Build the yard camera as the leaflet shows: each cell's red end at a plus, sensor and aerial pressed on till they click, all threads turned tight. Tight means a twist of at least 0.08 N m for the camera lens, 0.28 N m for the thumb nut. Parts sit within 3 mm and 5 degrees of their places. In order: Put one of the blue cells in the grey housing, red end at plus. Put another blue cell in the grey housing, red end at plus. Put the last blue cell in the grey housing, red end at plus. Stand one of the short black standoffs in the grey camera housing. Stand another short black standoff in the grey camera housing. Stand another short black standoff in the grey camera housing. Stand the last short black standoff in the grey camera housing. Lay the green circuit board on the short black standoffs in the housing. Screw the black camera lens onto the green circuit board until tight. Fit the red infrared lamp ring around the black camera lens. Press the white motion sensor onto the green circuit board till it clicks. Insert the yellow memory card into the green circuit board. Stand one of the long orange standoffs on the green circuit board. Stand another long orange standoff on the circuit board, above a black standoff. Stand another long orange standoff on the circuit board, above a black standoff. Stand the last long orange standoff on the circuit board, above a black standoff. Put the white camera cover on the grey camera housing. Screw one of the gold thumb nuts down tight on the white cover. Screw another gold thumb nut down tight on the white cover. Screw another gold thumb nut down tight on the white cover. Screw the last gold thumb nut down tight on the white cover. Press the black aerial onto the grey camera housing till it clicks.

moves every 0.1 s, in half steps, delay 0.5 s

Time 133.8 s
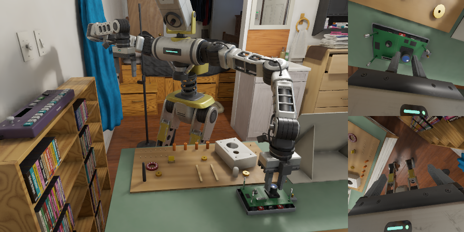C524 R442565518500600500422500562110e394520571 L583630394500600500595500532031e597549459

L500500500500388500500
L500500500500388500500e498490496
L500500500500388500500
L498498499500388500500
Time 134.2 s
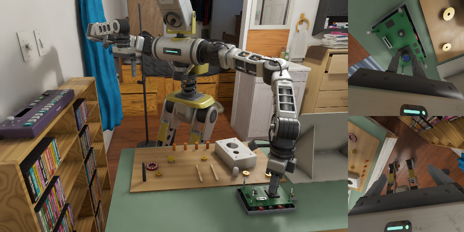C524 R442565518500600500422500562110e394520571 L583630394500600500540500592031e597549460

L499500502500388500500
L500500500500388500500
L501500498500388500500
L500500500500388500500
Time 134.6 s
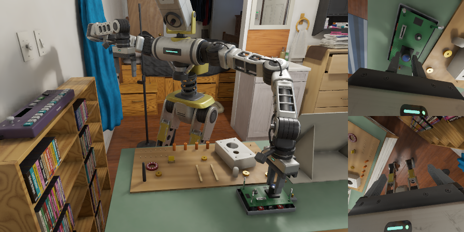C524 R442565518500600500422500562110e394520571 L583630394500600500459500591031e596548459

L500500500500388500500
L502500501500388500500
L500500500500388500500
L500500500500388500500
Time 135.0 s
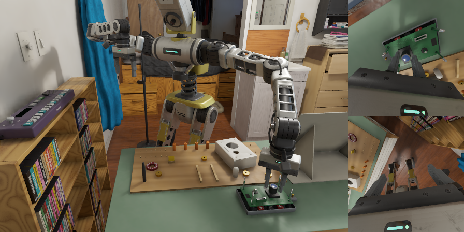C524 R442565518500600500422500562110e394520571 L583630394500600500405500531031e596548459

L500500500500386500500
L500500500501386498500
L500500500501388498500
L500500500500388500500
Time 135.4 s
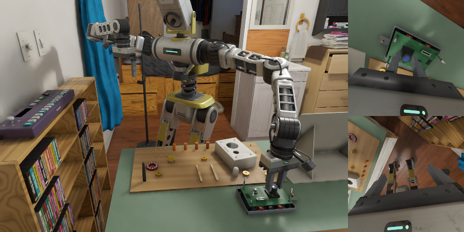C524 R442565518500600500422500562110e394520571 L583630394499600500408500460031e597548459

L500500500500392500500
L500500500500412500500
L498500499500434500500
L500500500500460500500
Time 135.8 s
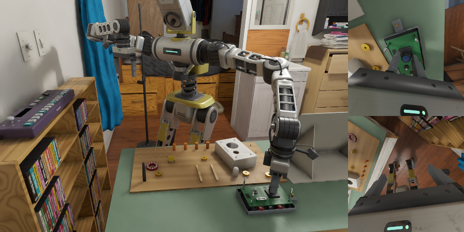C524 R442565518500600500422500562110e394520571 L583630394500600500478500402031e596549459

L500500500500482500490
hold
hold
L500500500500500500500
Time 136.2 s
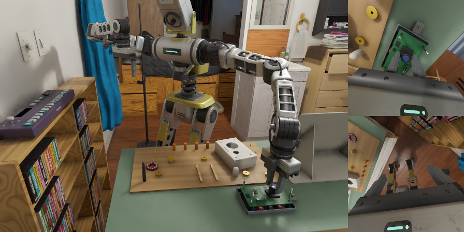C524 R442565518500600500422500562110e394520571 L583630394500600500547500412031e596549459

L500500500500508500500
L500500500500546500500
L500500500500588500500
L500500500500608500500e500492500
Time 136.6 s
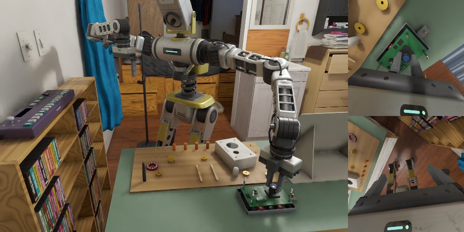C524 R442565518500600500422500562110e394520571 L583630394500600500559500419024e596549459

L500500500500612500500
L500500500500612500500
L502502501500612500500
L500500500500612500500
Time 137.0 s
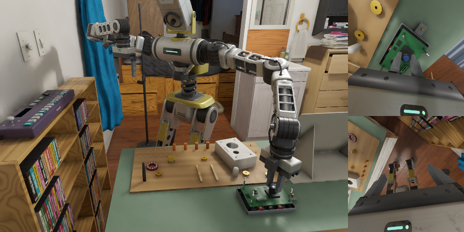C524 R442565518500600500422500562110e394520571 L583630394500600500529500404024e597549459

L500500500500612500500
L500500500500612500500
L500500500500614500500
L500500500500614500500
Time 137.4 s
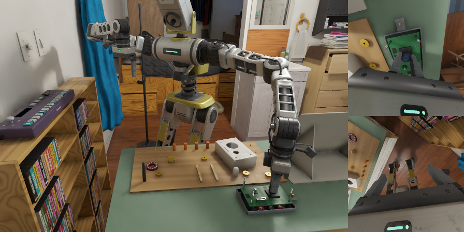C524 R442565518500600500422500562110e394520571 L583630394500600500449500414024e597548459

L502500501500612500500
L502500501500612500500
L502500501500612500500
L500500500500612500500
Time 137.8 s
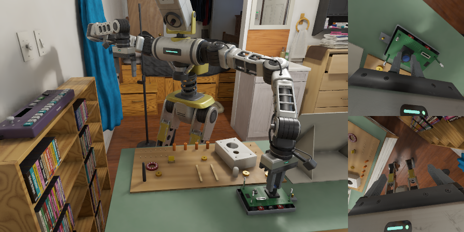C524 R442565518500600500422500562110e394520571 L583630394500600500402500480024e597549459

L501500498500612500500
L501500498500612500500
L502500501498612499500
L502500501498612499500e501492498
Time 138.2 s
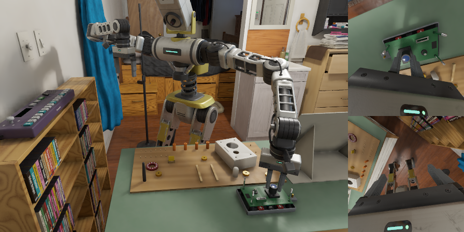C524 R442565518500600500422500562110e394520571 L582630394499600500419499559024e597549459

L502502501500612500500
L501502498500612500500
L500502500500614500500
L500500500500614500500
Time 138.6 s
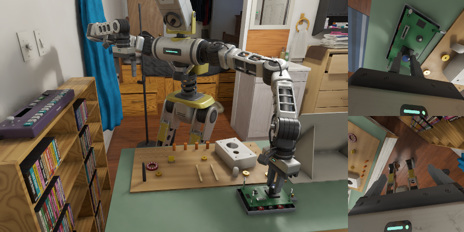C524 R442565518500600500422500562110e394520571 L583630394500600500489500599024e597549460

L500500500500608500500
L500500500500588500500
L500500500500566500500
L500500500500540500500
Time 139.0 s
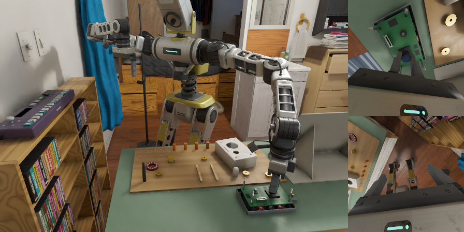C524 R442565518500600500422500562110e394520571 L583631394500600500566500575024e596549459

L500500500500518500507
L500500500500506500500
hold
hold
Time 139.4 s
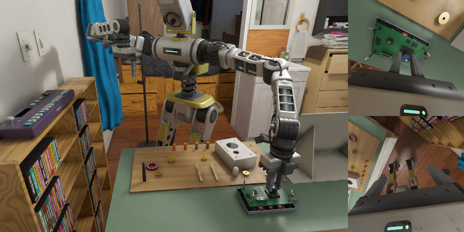C524 R442565518500600500422500562110e394520571 L583631394500600500598500519024e597549459

hold
hold
L500500500500452500500
L500500500500404500500
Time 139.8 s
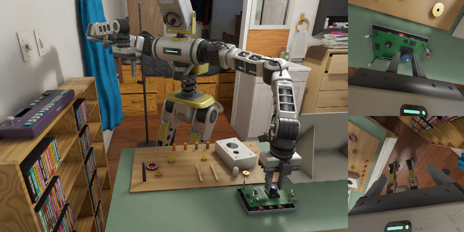C524 R442565518500600500422500562110e394520571 L583631394500600500599500510031e597549459

L500500500500386500500
L500500500500384500500
L500500500500384500500
L500500500500384500500
L500500500500384500500
L500500500500384500500
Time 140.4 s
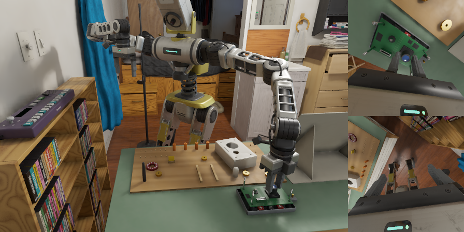C524 R442565518500600500422500562110e394520571 L583631394500600500579500561031e597549459

L500500500500384500500e499496497
L500500500500384500500
L500500500500384500500
L500500500500384500500
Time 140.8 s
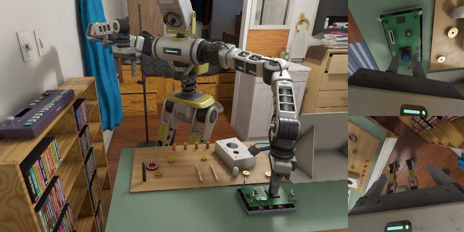C524 R442565518500600500422500562110e394520571 L583631394500600500505500600031e597549460

L500500500500384500500
L500500500500384500500
L500500500500384500500
L500500500500384500500
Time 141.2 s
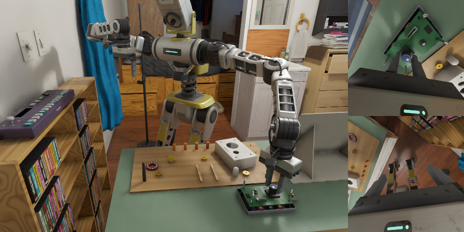C524 R442565518500600500422500562110e394520571 L583631394500600500436500577031e597549459

L500500500500384500500e498492496
L500500500500386500500
L498500499500384500500
L500502500501384498500
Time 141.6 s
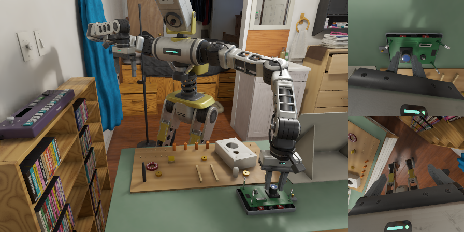C524 R442565518500600500422500562110e394520571 L583631394500600500400500490031e597549459

L500500500500384500500
L500500500500388500500
L502500501500408500500
L500500500500434500500
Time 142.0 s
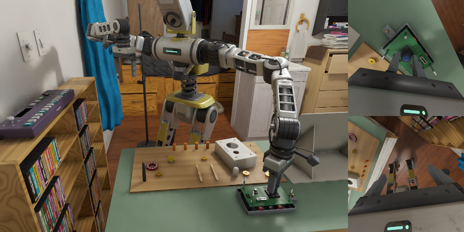C524 R442565518500600500422500562110e394520571 L583631394500600500442500418031e596548459

L500500500500460500500
L500500500500480500491
hold
L500500500500508500500
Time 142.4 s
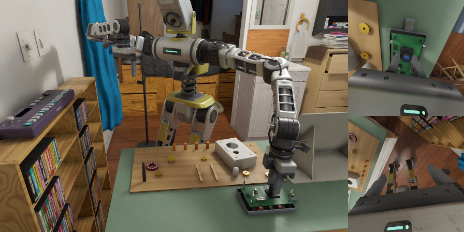C524 R442565518500600500422500562110e394520571 L583631394500600500510500401031e596548459

L500500500500548500500
L500500500500590500497
L500500500500612500500
L500500500500616500500
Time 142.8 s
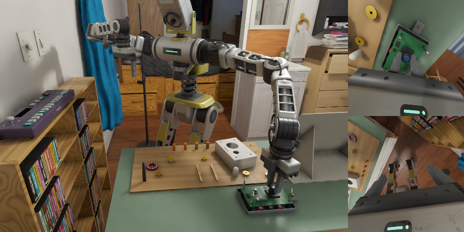C524 R442565518500600500422500562110e394520571 L583631394500600500536500407024e596548459

L500500500500616500500
L500500500500616500500
L500500500500616500500
L500500500500616500500
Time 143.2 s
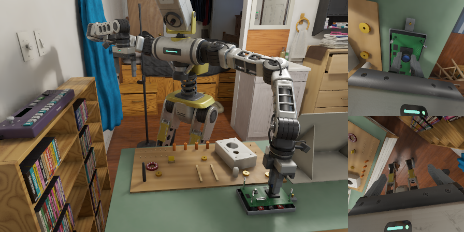C524 R442565518500600500422500562110e394520571 L583631394500600500481500402024e596548459

L500500500500616500500
L500500500500616500500
L502500501500616500500e499494497
L502500501500616500500
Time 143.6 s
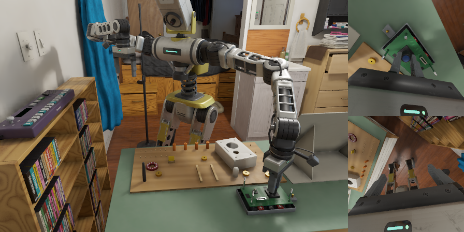C524 R442565518500600500422500562110e394520571 L583631394500600500413500450024e597549459

L502500501500616500500
L502500501500616500500
L500500500500616500500
L501500498500616500500
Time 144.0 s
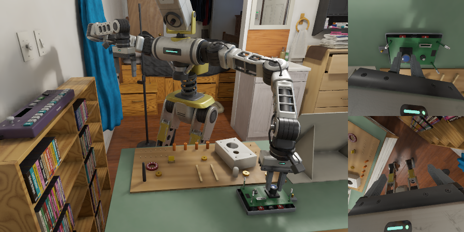C524 R442565518500600500422500562110e394520571 L582631394500600500406500533024e596549459

L501500498500616500500
L500500500500616500500
L500500500498616499500
L500500500500616500500
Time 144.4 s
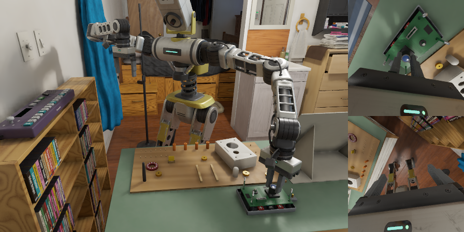C524 R442565518500600500422500562110e394520571 L583631394499600500463500593024e596549459

L500500500500616500500
L500500500500612500500
L500500500500592500500
L500500500500568500500
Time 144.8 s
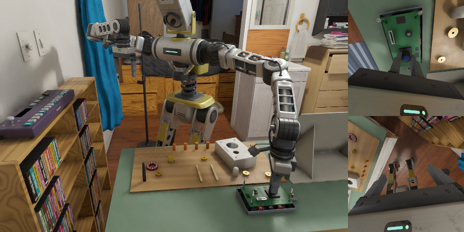C524 R442565518500600500422500562110e394520571 L583631394500600500547500589024e597549459

L500500500500540500500
L500500500500518500507
L500500500500506500500
hold
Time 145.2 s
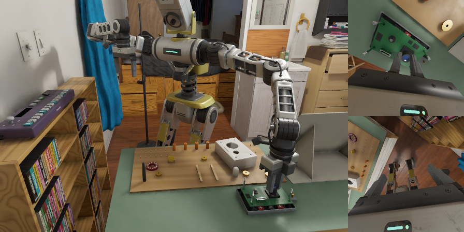C524 R442565518500600500422500562110e394520571 L583631394500600500596500530024e597550459

hold
hold
hold
L500500500500452500500
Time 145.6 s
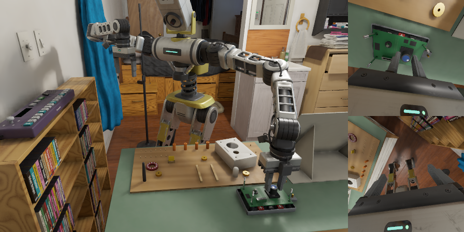C524 R442565518500600500422500562110e394520571 L583631394500600500599500510031e597550459

L500500500500404500500e498492496
L500500500500386500500
L501498498500384500500
L500500500500384500500
L500500500500384500500
L500500500500384500500
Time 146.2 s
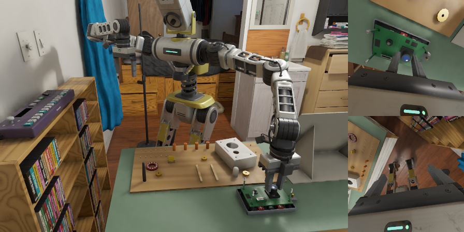C524 R442565518500600500422500562110e394520571 L583631394500600500590500543031e596549459

L500500500500384500500
L500500500500384500500
L500500500500384500500
L500500500500384500500
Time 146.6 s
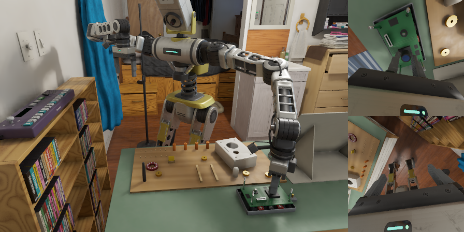C524 R442565518500600500422500562110e394520571 L583631394500600500526500596031e596549459

L500500500500384500500
L500500500500384500500
L500500500500384500500
L500500500501384498500
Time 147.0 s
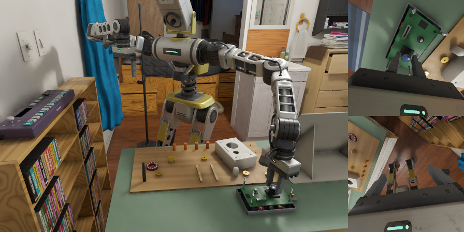C524 R442565518500600500422500562110e394520571 L583631394500600500444500583031e596549459

L500500500501386498500
L500500500500386500500e500492500
L500500500498384499500
L500500500500384500500
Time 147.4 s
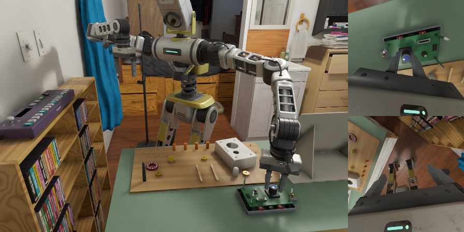C524 R442565518500600500422500562110e394520571 L583631394499600500401499512031e596549459

L500500500500384500500
L500500500500384500500
L500500500500388500500
L500500500500408500500
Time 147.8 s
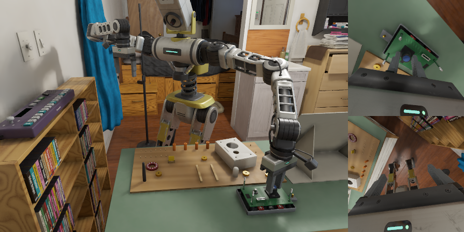C524 R442565518500600500422500562110e394520571 L583631394500600500426500433031e596548459

L500500500500432500500
L499500502500460500500
L500500500500482500491
L500500500500494500500
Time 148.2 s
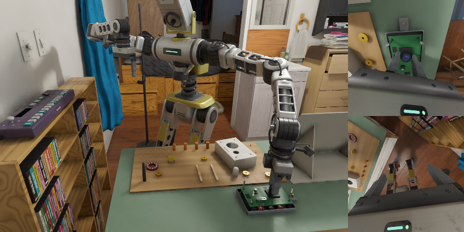C524 R442565518500600500422500562110e394520571 L583631394500600500501500400031e596548459

hold
hold
L500500500500508500497
L500500500500548500500
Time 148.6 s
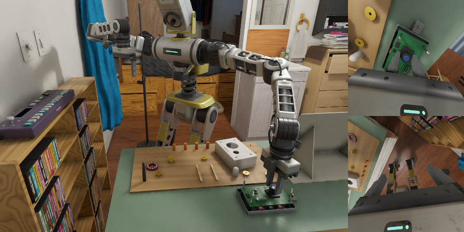C524 R442565518500600500422500562110e394520571 L583631394500600500535500406024e596548459

L500500500500592500500
L500500500500612500500
L500500500500616500500
L500500500500616500500
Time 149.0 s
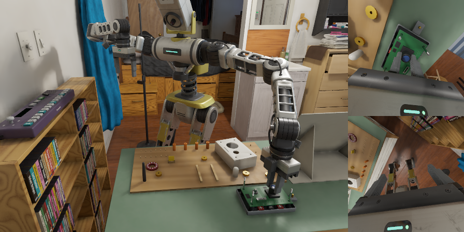C524 R442565518500600500422500562110e394520571 L583631394500600500534500406024e596549459

L500500500500616500500
L500500500500618500500e498496496
L500500500500618500500
L500500500500616500500
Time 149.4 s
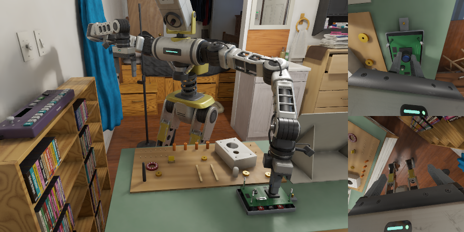C524 R442565518500600500422500562110e394520571 L583631394500600500460500408024e597549459

L502500501500616500500
L502500501500618500500
L502500501500618500500
L502500501500616500500
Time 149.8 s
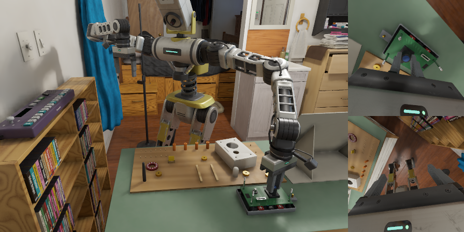C524 R442565518500600500422500562110e394520571 L583631394500600500404499471024e596549459

L501500498500616500500
L501500498500616500500
L502500501500618500500
L502502501500618500500
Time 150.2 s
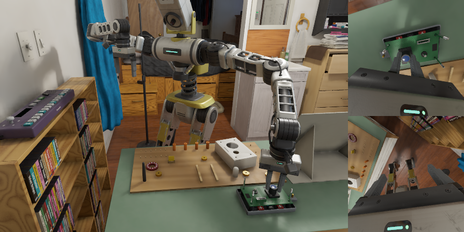C524 R442565518500600500422500562110e394520571 L582631394500600500416500554024e596549459

L502504501500616500500
L501506498500606500500e495494497
L501508498500598500500
L501508498500590500500
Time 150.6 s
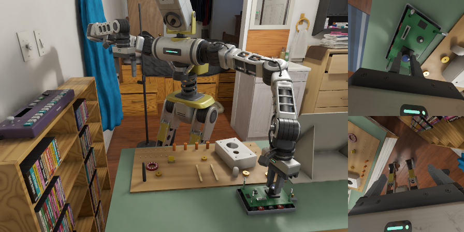C524 R442565518500600500422500562110e394520571 L582631394500600500486500599024e596549459

L502508501500582500500
L500506500500576500500
L502506501501570498500
L502506501501562498500
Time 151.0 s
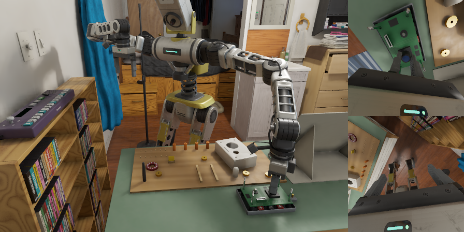C524 R442565518500600500422500562110e394520571 L582631394500600500561500579024e596549459

L502504501500552500500
L501504503500532500500
hold
hold
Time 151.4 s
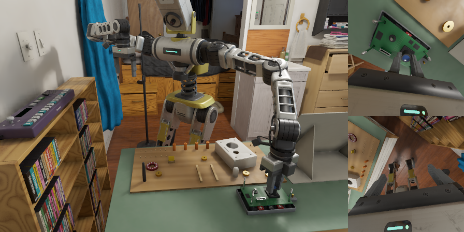C524 R442565518500600500422500562110e394520571 L583632393500600500594500534025e596549459

L502500501
L502498501501502498507
hold
hold
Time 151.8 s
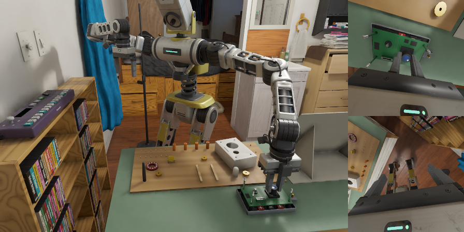C524 R442565518500600500422500562110e394520571 L583632393500600499599500511024e596549459

hold
L497484501
L494466501
L477446509499498502503
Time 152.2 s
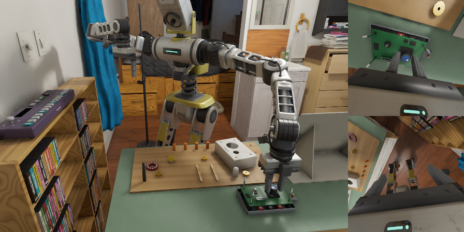C524 R442565518500600500422500562110e394520571 L583632394501600500600500510031e596549459

L455440521502498501506
L425460532500496500500
L402488542500496500504
L389506547500496500500
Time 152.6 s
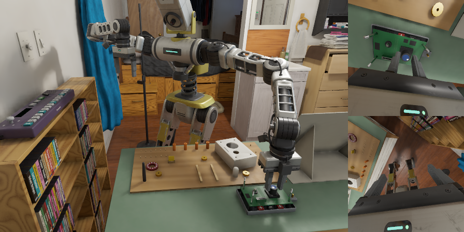C524 R442565518500600500422500562110e394520571 L582628394500600500600500510031e597548460

L385512550502496501504
L385514550502496501500
L388514549502496501504
L388514549500496500500e456510469
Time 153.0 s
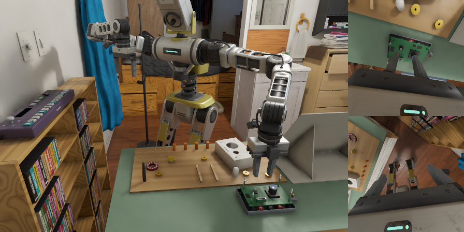C524 R442565518500600500422500562110e394520571 L568620400500600499599500512041e600545462

L385514550500496500504e447514468
L384512547e440518468
L388514549502496501505
L388514549500496500500
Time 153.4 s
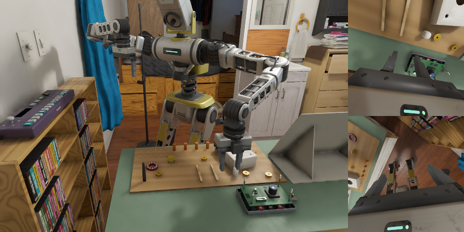C524 R442565518500600500422500562110e394520571 L546622409500600500599500515049e596547459

L387512551500496500504
L386514548499496502500
L389514547499496502503
L394516546500496500500
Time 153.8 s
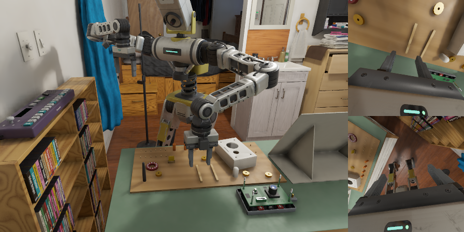C524 R442565518500600500422500562110e394520571 L518625421500600500598500518058e581552451

L405518541
L434522529
L464522515499498502500
L485516505
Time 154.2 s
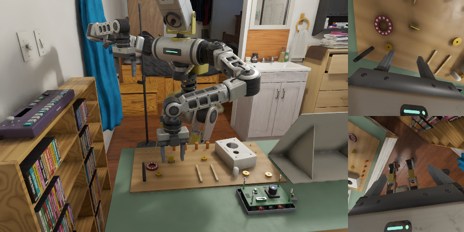C524 R442565518500600500422500562110e394520571 L494628431500600500598500521065e563557446

hold
L500500500
hold
hold
